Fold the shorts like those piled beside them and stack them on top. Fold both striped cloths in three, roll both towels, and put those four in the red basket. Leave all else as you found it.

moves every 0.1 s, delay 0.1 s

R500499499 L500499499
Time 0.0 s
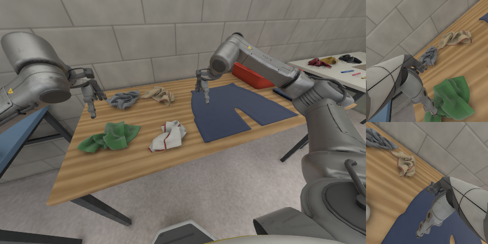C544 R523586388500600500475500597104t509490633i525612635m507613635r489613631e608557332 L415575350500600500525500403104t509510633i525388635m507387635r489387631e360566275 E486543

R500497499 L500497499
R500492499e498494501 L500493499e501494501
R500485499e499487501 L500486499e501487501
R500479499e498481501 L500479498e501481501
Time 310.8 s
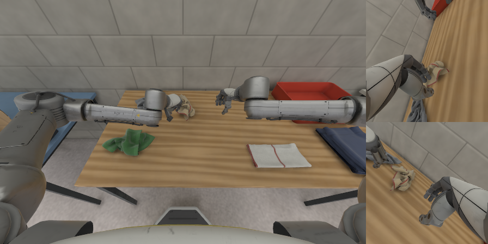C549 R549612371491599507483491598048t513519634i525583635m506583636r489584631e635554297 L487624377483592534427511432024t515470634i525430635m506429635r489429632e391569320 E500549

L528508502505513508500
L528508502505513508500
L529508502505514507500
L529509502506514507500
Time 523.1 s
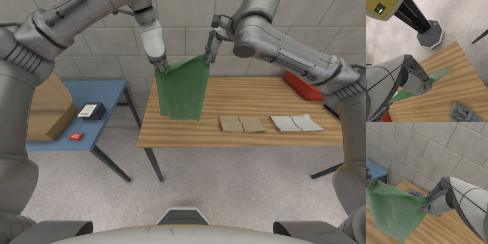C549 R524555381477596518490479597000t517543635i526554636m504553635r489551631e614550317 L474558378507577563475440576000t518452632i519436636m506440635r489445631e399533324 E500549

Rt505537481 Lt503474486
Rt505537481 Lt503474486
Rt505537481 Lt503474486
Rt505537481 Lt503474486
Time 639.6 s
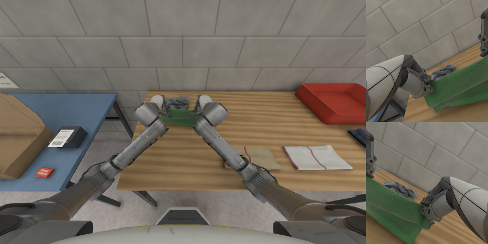C549 R520622380485590540502460591003t516536634i527554636m510557638r489553632e577636283 L473622379514590540504540409005t516465635i526446636m510443638r489447632e413633284 E500549

R539499498t504536484 L538499499t505461482
R549499498500501500500t504536484 L549498498t505461482
R550499498t504536484 L550499498500501500500t505461482e535498514
R548499498t504536484 L548499498t505461482e524491520
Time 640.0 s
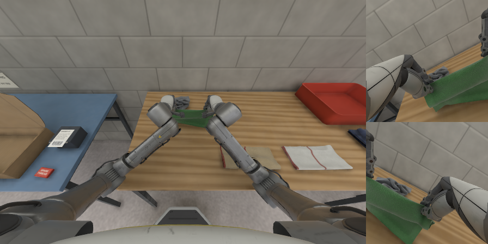C549 R535622379485590540502460591003t516536634i526554636m510557638r489553632e585636279 L488622379514590540503540408005t516465635i526446636m510443638r489447632e423634288 E500549

R547499498t504536484 L546499498t505461482e517485525
R547499498t504536484 L546498498t505461482e513479530
R547499498t504536484 L547499499500501500500t505461482e510473534
R548499498500501500500t504536484 L547499499t505461482e512470535
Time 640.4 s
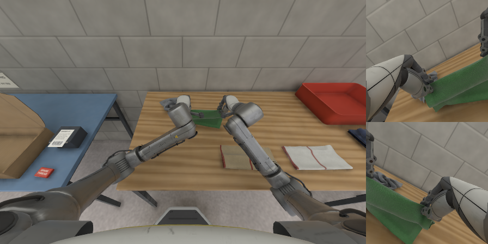C549 R555622379486590540502460592003t516536634i527554636m510557638r489553632e599633273 L508622379514590540503540409005t516465635i526446636m510443638r489447632e432629297 E500549

R546499498t504536484 L544499499500501500500t505461482e521478525
R539500498t504536484 L538500498t505461482e526488512
R533500498t504536484 L532501498t505461482e527494505
R530501498t504536484 L529501498t505461482e525495503
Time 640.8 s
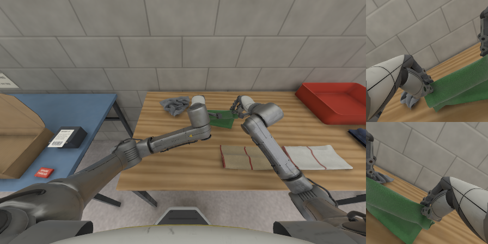C549 R572622379486591540503460592003t516536634i527554636m510557638r489553632e611629265 L526622379514590540502540409005t516465635i526446636m510443638r489447632e440620307 E500549

R529502499t504536484 L528502499t505461482
R529502499t504536484 L528502499t505461482
R530502499t504536484 L528503499t505461482
R530502498t504536484 L529503499t505461482e524493502
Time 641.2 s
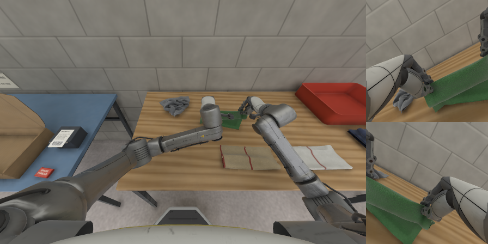C549 R585624379486590540503460592003t516536634i527554636m510557638r489553632e618626260 L538623379514591540502540408005t516465635i526446636m510443638r489447632e451618308 E500549

R527503499t504536484 L526503499t505461482e518487508
R516506501t504536484 L515506501t505461482e507486510
R505510504t504536484 L503510505t505461482e498492506
R499512505t504536484 L496513506t505461482e496499502
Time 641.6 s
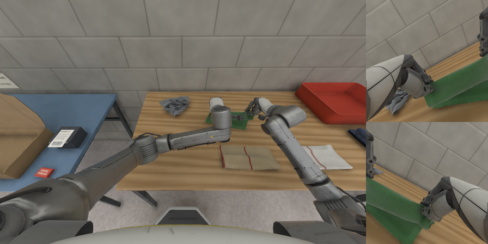C549 R594626379485590540503460592003t516536634i527554636m510557638r489553632e622623257 L547626379514590540502541409005t516465635i526446636m510443638r489447632e458614310 E500549

R498512505t504536484 L496513506t505461482
R499512505t504536484 L497512506t505461482
R500510506501500499500t504536484 L498511507t505461482
R500509507t504536484 L498511507501500500500t505461482
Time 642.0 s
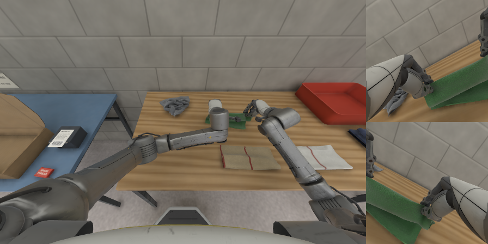C549 R594631382486590540503460592003t516536634i527554636m510557638r489553632e621624257 L547631382514590540502540409005t516465635i526446636m510443638r489447632e458614310 E500549

R499509507501500500500t504536484 L498511508t505461482
R499510507501501500500t504536484 L497510508501500499500t505461482
R499509507502501500500t504536484 L497510508501500499500t505461482
R499508507502500500500t504536484 L497509507502500500500t505461482
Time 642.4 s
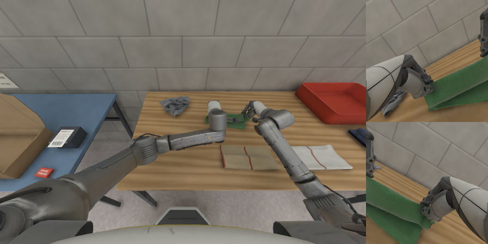C549 R594636385486590541504459591003t516536634i527554636m510557638r489553632e618626259 L547636385514590541502542409005t516465635i526446636m510443638r489447632e458614310 E500549

R499506506503500500500t504536484 L497508507502500500500t505461482
R500506506t504536484 L498507507503500500500t505461482
R500507506503501500500t504536484 L498507507t505461482
R499507507503500500500t504536484 L498507507503500499500t505461482
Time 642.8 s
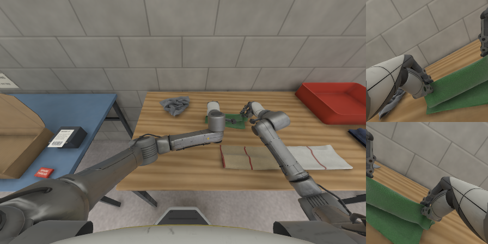C549 R594639388486589544504456590003t516536634i527554636m510557638r489553632e615628259 L547639389514589544502544410005t516465635i526446636m510443638r489447632e459615309 E500549

R499506505503500500500t504536484 L497507505503500499500t505461482
R499503499504501500500t504536484 L497505499504499500500t505461482
R500502491505501500500t504536484 L498503492504499500500t505461483
R500502488505501500500t504536484 L499502488505499499500t505461483e497504497
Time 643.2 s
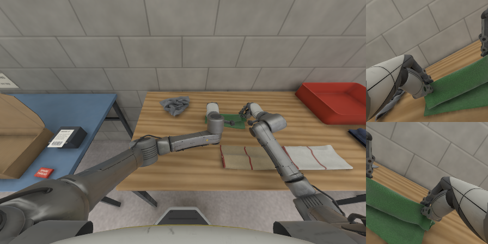C549 R594642389486587548505452588003t516536634i527554636m510557638r489553632e612630259 L547642390514586548503548412005t516465635i526446636m510443638r489447632e459615308 E500549

R500501489505501500500t504536484 L499501488505500499500t505461483e497504497
R499500493t504536484 L498500493t505461483
Rt504536484 Lt505461482
Rt504536484 Lt505461482
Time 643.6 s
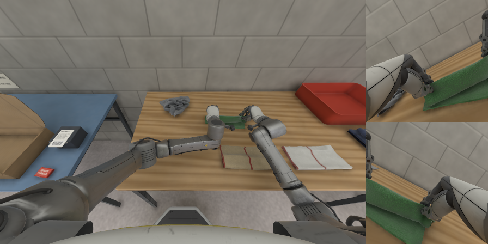C549 R594643387487584553505448585003t516536634i527554636m510557638r489553632e609634254 L547643387515584552504553415004t516465635i526446636m510443638r489447632e458617307 E500549

Rt504536484 Lt505461482
Rt504536484 Lt505461482
Rt504535484 Lt505461482
Rt504535484 L498499498501500500500t505461482
R499500496503500500500t504535484 L498499496503499500500t505461482
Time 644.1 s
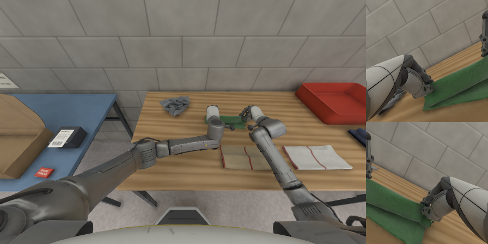C549 R594643387487584552505448585003t516536634i527555636m510557638r489553632e609634254 L547643387515584552504552415004t516465635i526446636m510443638r489447632e457617307 E500549

R499501493506500500500t504535484 L499499493505499500500t505461482
R500501491507501500500t504535484 L499499491506499500500t505461482
R500501492507501500500t504535484 L499499490507499500500t505461483
R499501493507501500500t504535484 L499500491507499500500t505461483
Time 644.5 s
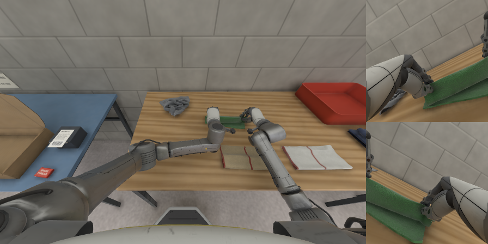C549 R594643384487580559506442581003t516537634i527555636m510557639r489553632e607636250 L547643385514580558505558419004t516465635i526446636m510442638r489447632e457619306 E500549

R499502492506501500500t504535484 L499500491506500500500t505461482
R499502492t504535484 L499501491504500500500t505461482
R499501492t504535484 L498501492t505462482
R500501492t504535484 L499501492t505462482
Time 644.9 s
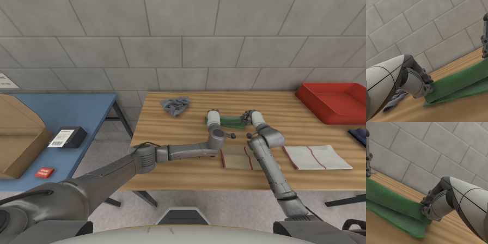C549 R594644382487576564507437577003t516537634i527555636m510558639r489553632e602640245 L547643381513576564506564423004t516464635i526446636m510442638r489447632e457621304 E500549

R500501492t504535484 L499501492t505462482
R499502492t504535484 L499502492t505462482
R499502492t504535484 L498502492t505462482
R499503492t504535484 L498504492499500500500t505462482
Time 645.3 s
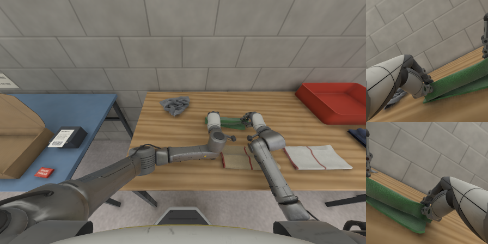C549 R594645379487576564507437577003t516537634i527555636m510558639r489553632e602640242 L547644379513576564506564423004t516464635i526446636m510442638r489447632e457622303 E500549

R499503492499500500500t504535484 L499505493t505462482
R499504492t504535484 L500505493499500500500t505462482e500500500
R499505493499500500500t504535484 L499505493498500500500t505462482
R499505493499499499500t504535484 L499505494t505462482
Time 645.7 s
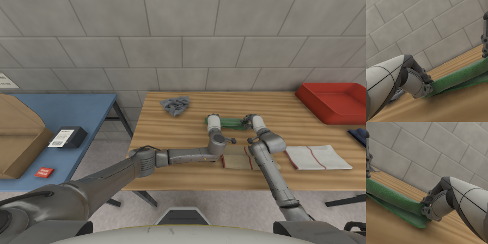C549 R594647376487577563507438578003t516537634i527555636m510558639r489553632e602640240 L547646376513577563506563422004t516464635i526446636m510442638r489447632e456623302 E500549

R498503493498499499500t504535484 L499505494499501500500t505462482
R499501495499500500500t504535484 Lt505462483
Rt504535484 L499501498t505462483
Rt504535484 Lt505462482
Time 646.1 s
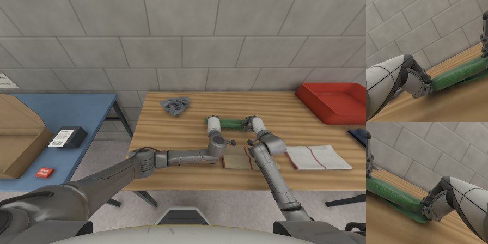C549 R594649374487578561507439579003t516537634i527555636m510557639r489553632e602640238 L547648374514578561505561421004t516464635i526446636m510442638r489447632e456624301 E500549

Rt504535484 Lt505462482
Rt504535484 Lt505462482
R499499499t504535484 Lt505462483
Rt504535484 L498498499t505462483
Rt504535484 Lt505462482
Rt504535484 Lt505462482
Rt504535484 Lt505462482
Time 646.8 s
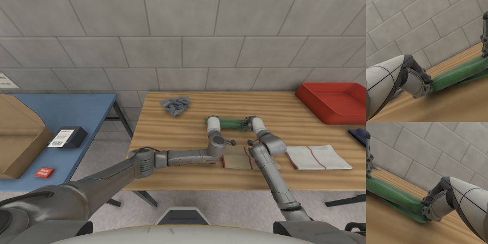C549 R594649374487578561507439579003t516537634i527555636m510557639r489553632e602640238 L547648374514578561505561421004t516464635i526446636m510442638r489447632e456624301 E500549

Rt504535484 Lt505462483
Rt504534485 Lt505462483
R499499499t503530488i494481491m495486492r500501499 L499500498499500500500t504467487i495518492m495514492r500499499
R498499499499500500500t501515495i497498498m497497495r500508500 L500500498t501483494i498503497m497502496r500492500
Rt499498499i500511500m498511498r500520502 Lt500501499i500488501m498490498r500480502
R499498500t499493501i501515500m500509497r500514500 L500498500t499506499i500484500m500484500r500486500
R499497501t498491501i500516499m499513498r500509499 L500497501t499508500i500482500m499488498r500492499
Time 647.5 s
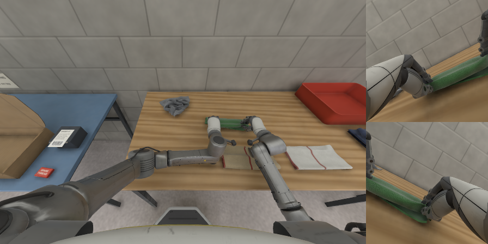C549 R593649374487578561507440579007t516537633i525560636m507561637r489561633e602640238 L547649374514578561505561421008t516463634i525441636m507438637r489438633e456624301 E500549

R499496502t499493501i499509499m499508499r500504498 L500496501t499507500i500490499r500497498
R499496502t500498500i499502499m500504500 L499497501t500502500i500498499m500500498r500497499
R499497502i500498500 L499497502
R499497498t500501500 L499497498i500502500m500502500
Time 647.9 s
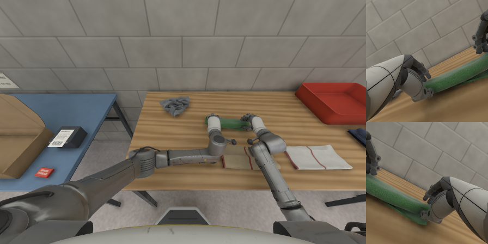C549 R593648375487579561507440580028t515529634i525574635m506573635r489572631e602640239 L547648375514578561505561421029t515471634i525426635m506427635r489429631e456624301 E500549

R499498492 L499498492t500498500m500499500r500501500
R499498487499500500500 L499498487499500500500t500494499i500502500m500501500r500504500
R498497486497499500500 L499497486497500500500t501490498i499504499m500502499
R499491490494499500500 L499491490493501500500t500501500i500501500m500501500r500498500
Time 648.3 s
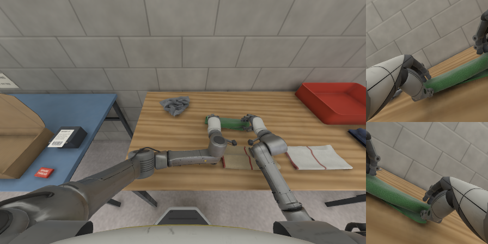C549 R593648373487579560507440580026t515530634i525572636m507572635r489572631e603640237 L547647372514579560505560420025t515469634i525428635m506427635r489429631e456625300 E500549

R499483496489498499500e532480512 L499483496489501500500t499505501i500499500
R499475503486498499500e541471526 L499476503486502501500r500497500
R499473508484498499500e542466536 L499474509484502501500
R500479508487498500500e530473531 L499479508488502501500
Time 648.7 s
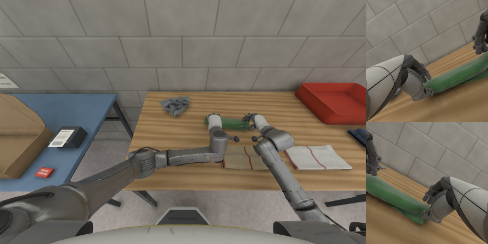C549 R593643371487586549504451587026t515530634i525572636m507572635r489572631e614633240 L547642371514586548503548413025t515470634i525429635m506429635r489428631e456624301 E500549

L499488503494501500500
R499496499 L499496499
R499497498
hold
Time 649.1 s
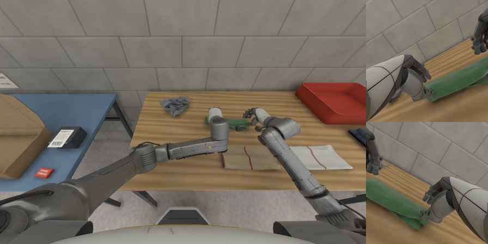C549 R593638372486591538503462592026t515530634i525572636m507572635r489573631e621626247 L547637372515592538501538407026t515470634i525429635m506429635r489428631e457621304 E500549

hold
R499499500
R498499500
L499499499
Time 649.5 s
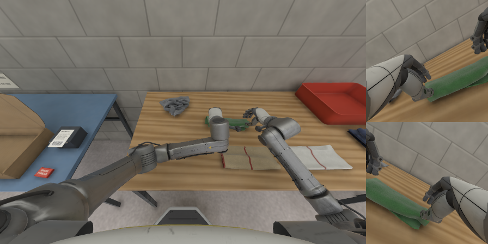C549 R593638372486591538503462592026t515530634i525572636m507572635r489573631e621626248 L547637372515591538502538408026t515470634i525429635m506429635r489428631e457621304 E500549

hold
hold
R497485507499500500500t500498500i500502500m500502500r500502500 L495486503499500500500t500502500i500498500m500498500r500498500e498493508
R494470514497500500500t499497500i500503500m500503500r500503500 L490472506498500500500t499506500i500494500m500494500r500494500e496488513
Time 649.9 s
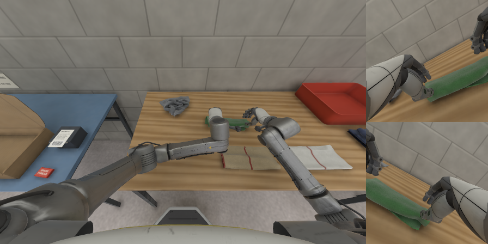C549 R593638373486591538503462592026t515530634i525572636m507572635r489573631e621626248 L547637372515591538502538407026t515470634i525429635m506429635r489428631e457621304 E500549

R492462518497499499500 L487464508497501500500t499506500i500494500m500494500r500494500
R491465519497499499500 L485466509497501500500
R486474522496500500500 L481473515496500500500
R479483526496501500500 L475483523496498500500
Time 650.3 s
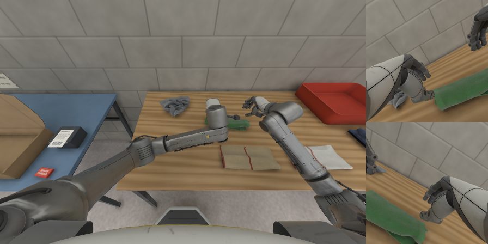C549 R590624380486593534502466594032t515527634i525575636m507575635r489575631e624620260 L542624376515593534500534406038t514476634i525423635m506422635r489422631e455616309 E500549

R475488528496502500500 L471489529496498500500
R474489529496502500500 L470490530496498500500e484487513
R475488528496501500500 L469489529496498500500e484485514
R475488528497501500500 L470488529497498500500e481480517
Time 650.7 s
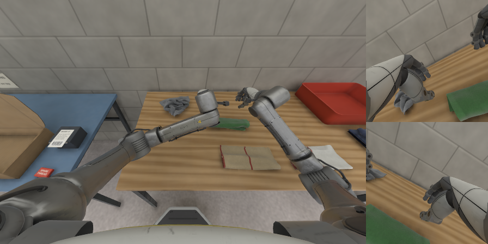C549 R580619392487595528504472596032t515527634i525575636m507575635r489575631e619616277 L531619387514595528503528404038t514476634i525422635m506422635r489422631e450612313 E500549

R476488527497501500500 L471489528497498500500e478476518
R475489528496501500500 L470489529496498500500e481477516
R475489528496502500500 L470489529496499500500e486481512
R475489528497502500500 L470489529496499500500e490485509
